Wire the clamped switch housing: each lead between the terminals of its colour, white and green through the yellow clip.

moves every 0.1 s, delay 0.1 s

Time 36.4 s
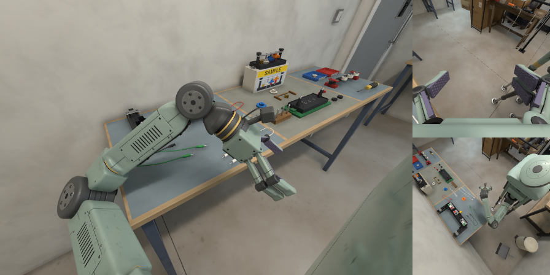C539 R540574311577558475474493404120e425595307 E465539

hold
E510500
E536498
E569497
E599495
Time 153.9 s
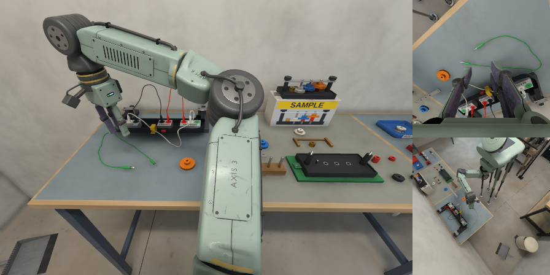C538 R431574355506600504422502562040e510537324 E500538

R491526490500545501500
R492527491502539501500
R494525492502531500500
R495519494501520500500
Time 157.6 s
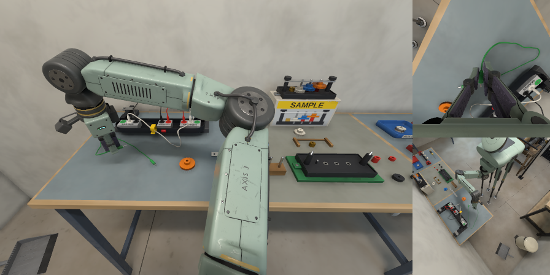C538 R425585349489597520436478574009e518546327 E500538

R499472501517464501500
R499472501519465499500
R499472501520466498500e516500494
R499472501521467497500e516500494
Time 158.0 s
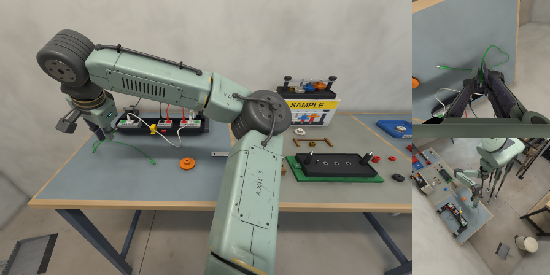C538 R425572349474590536410464525009e525547325 E500538

R499472501523468496500e515502495
R499472501525469495500e515503495
R499472501526470493500e514503495
R499471501527471492500e513502495
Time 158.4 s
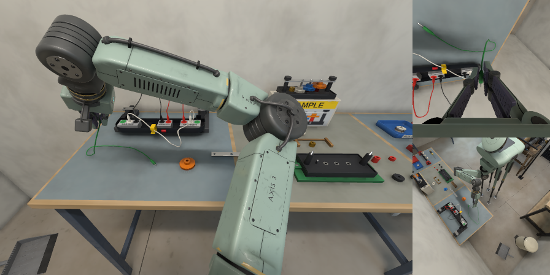C538 R424559350458576550410474464009e533548322 E500538

R499471501528473491500e513501494
R499471501529474490500e513502494
R499471501531476489500e513502494
R499471501532477488500e513502494
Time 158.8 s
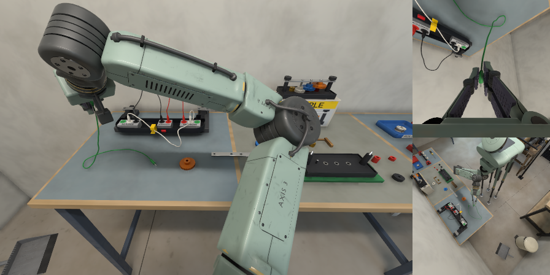C538 R424548350448561560427505432009e537548320 E500538

R500472500532480488500e513501493
R500471500533481487500e512501493
R499471500533483486500e512499492
R499471500534485485500e511497491
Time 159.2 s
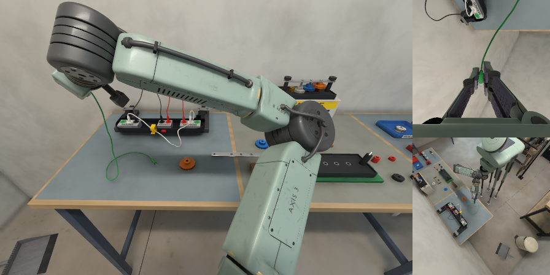C538 R424536350439541568454551427009e543548318 E500538

R500471500535488486500e511497491
R500470500536489485500e511496490
R500471499536491484500e511494489
R499471499537493484500e510494489
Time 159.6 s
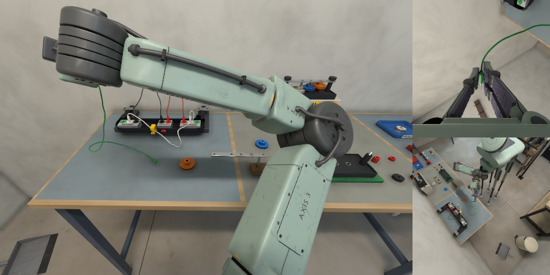C538 R424523350433520572481589458009e547547314 E500538

R499471499537496484500e504503499
R500471499537497484500e502506501
R500470499535499482500e502499498
R501470500533501480500e501494496
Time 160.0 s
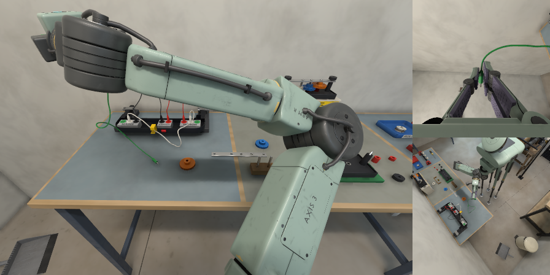C538 R423511350431497572506599510009e549546311 E500538

R500470499532502478500e497495500
R499470499531503475500e493498505
R500470499530504473500e490496505
R500469499529504472500e487498508
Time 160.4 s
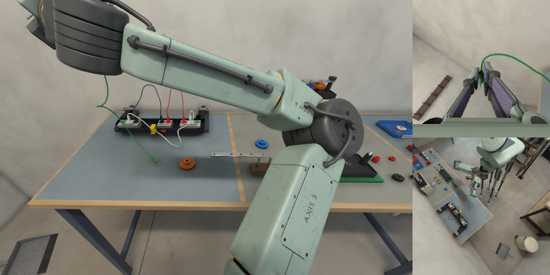C538 R423498349431488571538578550009e548544311 E500538

R500469499528504471500e482500513
R500471500528505472500e482498511
R500470500529505472500e481497510
R500469498529505472500e482494507
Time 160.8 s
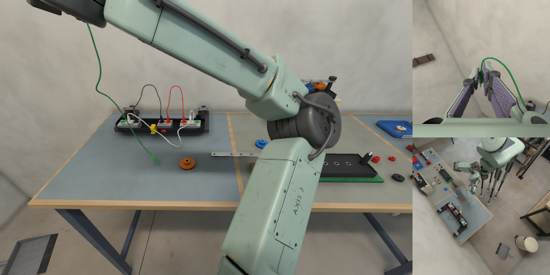C538 R423484349430488571567523570009e540542316 E500538

R499467496526505474500e479491507
R499466494522504479500e477491507
R499468490516503485500e482486501
R500472487511502490500e490482493
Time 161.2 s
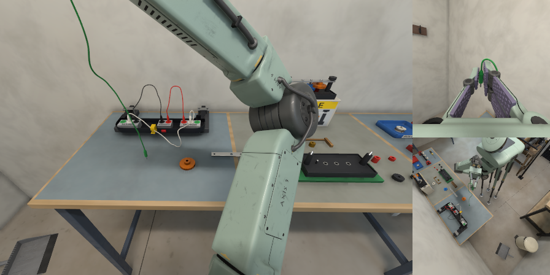C538 R423471347430488571571482568009e533540318 E500538

R500480485505501495500e495484492
R500488487502500498500e492493499
R499495493e493499503
hold
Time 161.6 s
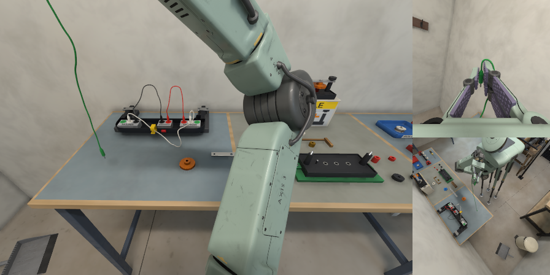C538 R423464342430488571571472565009e529534316 E500538

R500500500
hold
hold
hold
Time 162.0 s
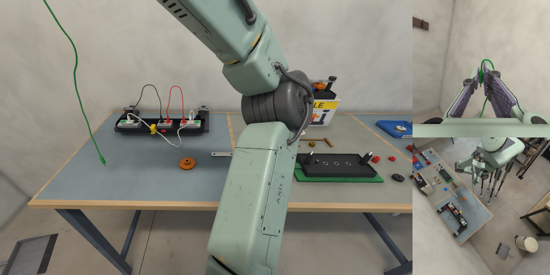C538 R423464342430488571571472565009e528534317 E500538

R501507502499500501500
R502515505
R504527510498500502500
R505538512496499503500
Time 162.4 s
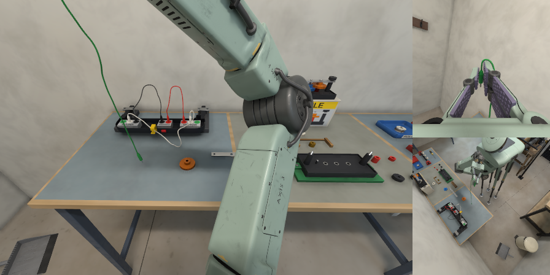C538 R424468343430488571571474565009e530536318 E500538

R506550516495500504500
R507556519493502504500
R508560520489506501500
R508560519486510498500
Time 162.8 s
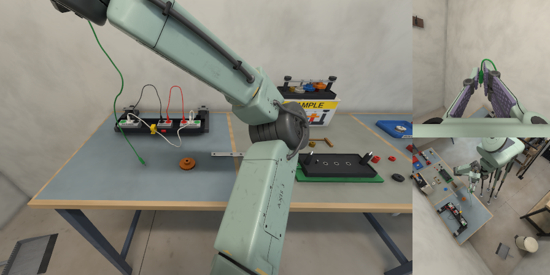C538 R427493351433492574574485565009e537553323 E500538

R508559519481516494500
R509561520477521491500
R510561519475525490500
R510561519475527489500
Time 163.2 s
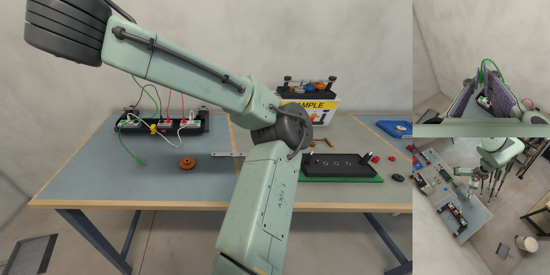C538 R430515358453518586587493549009e537551322 E500538

R510560518476527489500
R511560518477528489500
R513557517479527489500
R516554517481524490500
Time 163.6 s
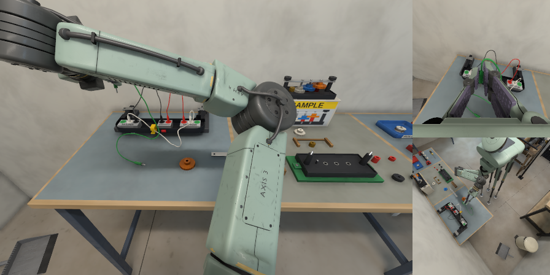C538 R435541366493551585598490514009e525542323 E500538

R523549517487518492500
R529542517494511494500
R537535517503504496500
R542530518510497497500
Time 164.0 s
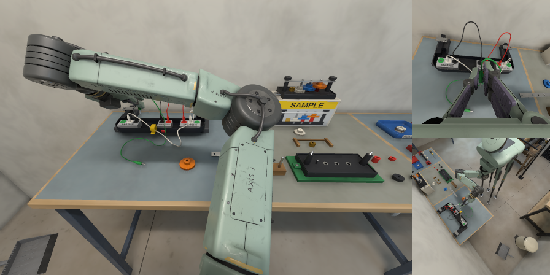C538 R445560373518563576598480493009e520545326 E500538

R545527518517494497500e560519482
R546526519522492497500
R544525518523492497500
R545526517523492497500
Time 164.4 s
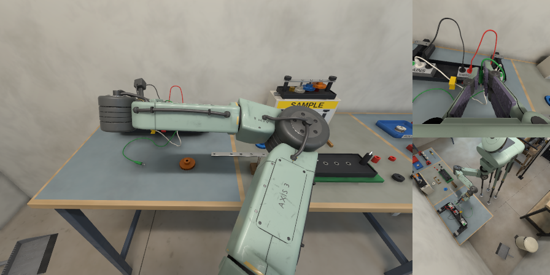C538 R464572381513540591597477496009e543553319 E500538

R542523517522492499500
R538521518520493501500
R531516520515496505500
R524512521509498508500
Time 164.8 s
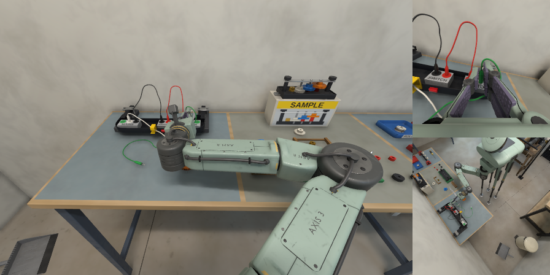C538 R481582389504511599597477499009e564566305 E500538

R517507521504499511500
R510503519501500512500
R506501515500500510500
R503500509499500506500
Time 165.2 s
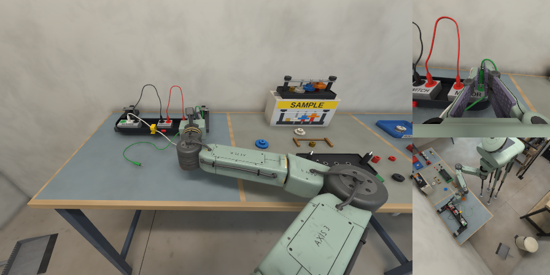C538 R488584397501506600600493499009e570577300 E500538

R502500504499500503500
R501500501500500501500
hold
R500500500
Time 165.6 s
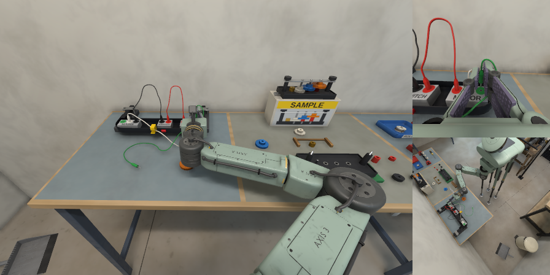C538 R488584399501507600600497499009e570579300 E500538

hold
hold
hold
hold
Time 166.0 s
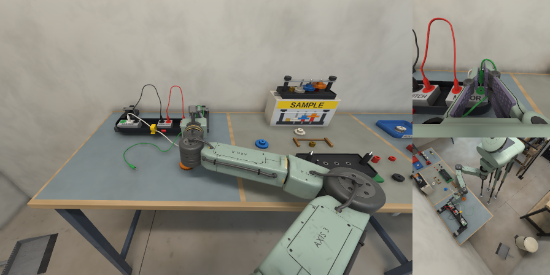C538 R488584399501507600600497499009e570579300 E500538

hold
hold
hold
hold
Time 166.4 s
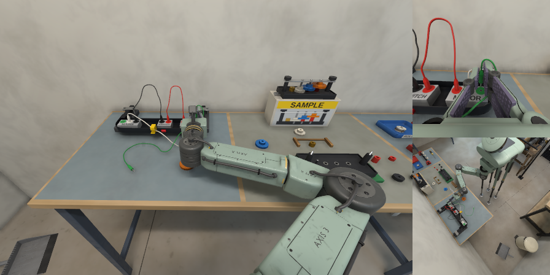C538 R488584399501507600600497499009e570579300 E500538

hold
hold
hold
hold
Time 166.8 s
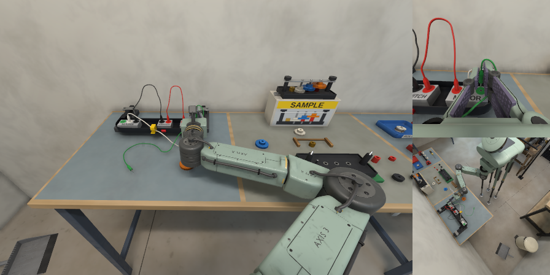C538 R488584399501507600600497499009e570579300 E500538

hold
hold
hold
hold
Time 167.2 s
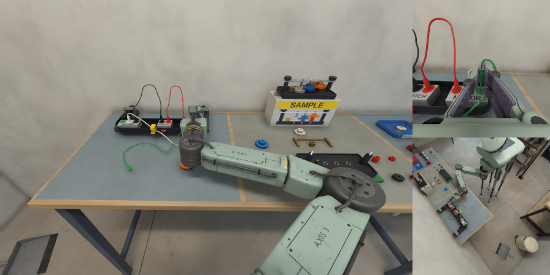C538 R488584399501507600600497499009e570579300 E500538

hold
hold
R500502500
R500503500
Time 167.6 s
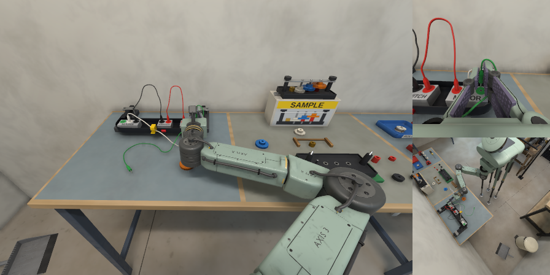C538 R488584399501506600600497499009e570579300 E500538

R500506500499500500500
R500508499
R500511499
R500515500
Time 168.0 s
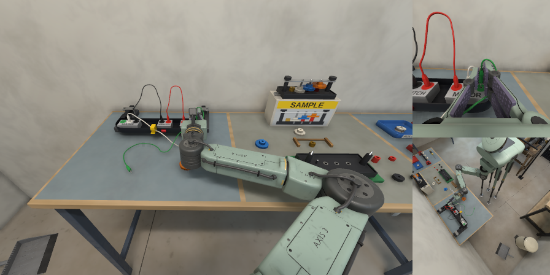C538 R488587399501507600600497499009e570580300 E500538

R500521501
R500519501
R500518501
hold
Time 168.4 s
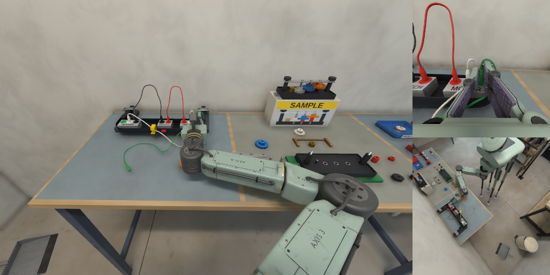C538 R488591399501504600600497499009e570584301 E500538

R500509501
R500504501
R500500501
R500498501
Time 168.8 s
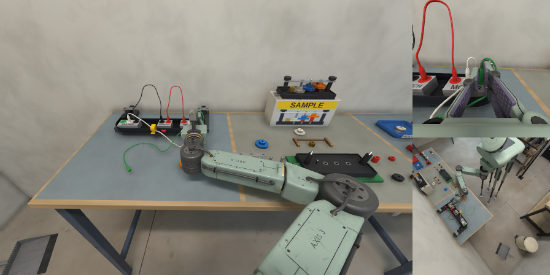C538 R489591399501507600600497499008e570583300 E500538

R500497500
hold
hold
R500497500500501500510
R500497500500501500506
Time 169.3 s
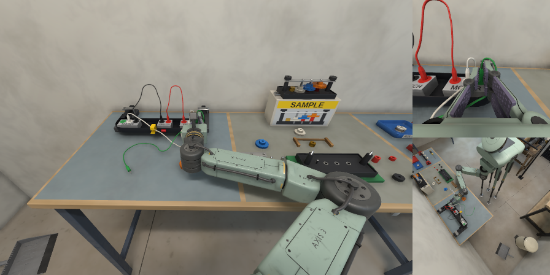C538 R489591399501508600600497499008e570582300 E500538

R500498500501500500500
hold
R500502498
R500500494
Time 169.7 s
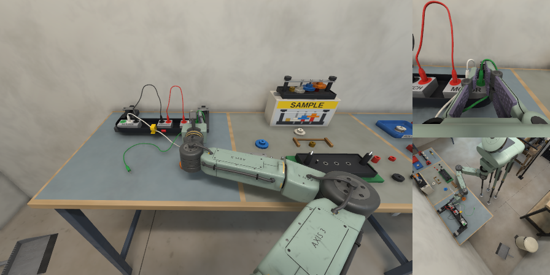C538 R489590399501507600600497499015e570582300 E500538

R500498488498500500500
R500496482496500500500
R498491478490500501500
R497486477482501501500
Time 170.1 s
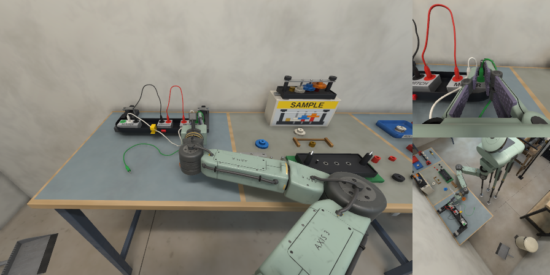C538 R489589394501510599600497499015e571581299 E500538

R491482476475501500525e495463503
R483482477470499497500e485459511
R473483478466497494500e474455520
R461484475463494491500
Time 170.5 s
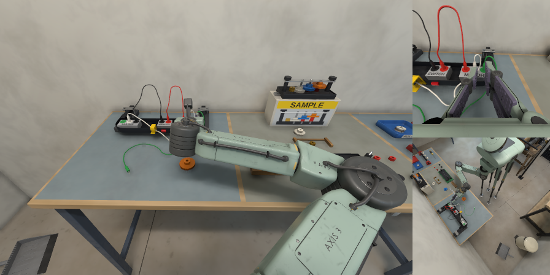C538 R485583384502541591600496500015e569566300 E500538

R452489471461491489500
R446493468459487488500
R443497466459484488500
R442502466460482491500
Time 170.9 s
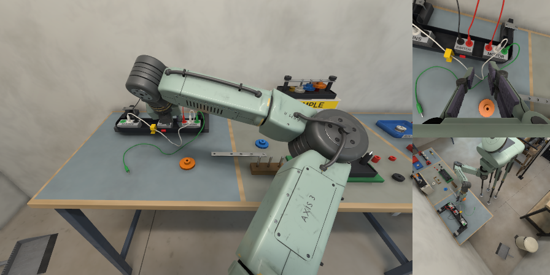C538 R466578373502583556597486518033e549549313 E500538

R443506466463482493500e433500532
R446512468469481495500e439507526
R453517472477483497500e450513520
R461522478485486499500e463516515
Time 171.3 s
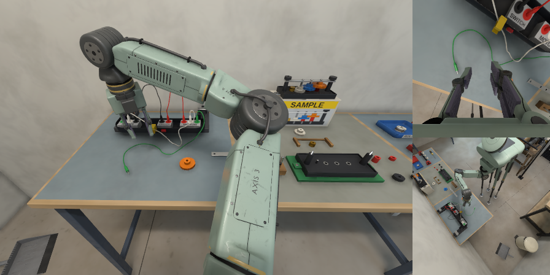C538 R440580357505600504585494552040e516549329 E500538

R471523484492489500500e477515510
R482520490497493501500e489510505
R490515495e497502501
R497508498e501498499
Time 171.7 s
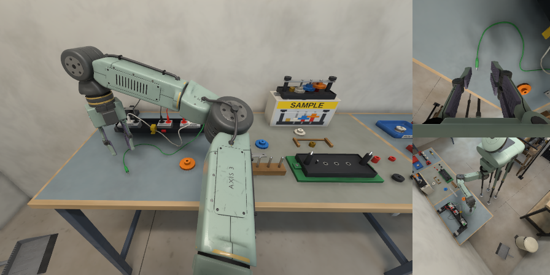C538 R430589351505600493577500563040e510554331 E500538

hold
hold
hold
R499504500500500500481
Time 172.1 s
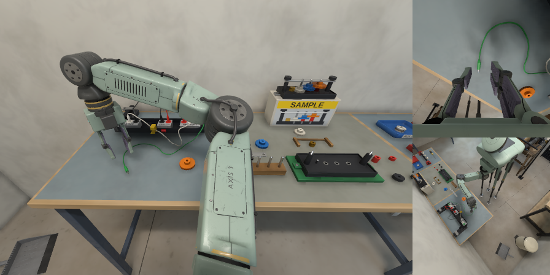C538 R429590351505600493577500564040e510553331 E500538

R498509500501501500500
R498516499501503501500
R498520499501504501500
R498523498501503501500e504508502
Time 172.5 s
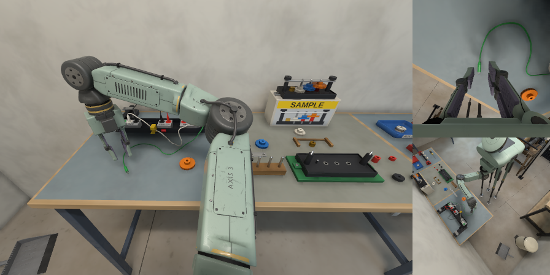C538 R428594351504600494578500562025e511555332 E500538

R498523498501502501500
R499519499
R500514499500501500500
R500509500
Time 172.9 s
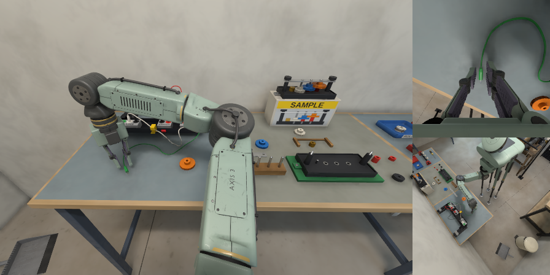C538 R428603350503600495580500559021e512559333 E500538

R500505500500500500479
hold
R500501500
hold
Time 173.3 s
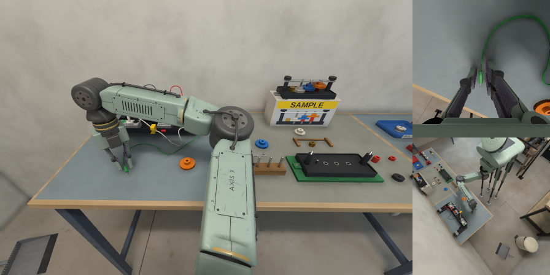C538 R428606350503600495581500559015e512560333 E500538

hold
hold
hold
hold
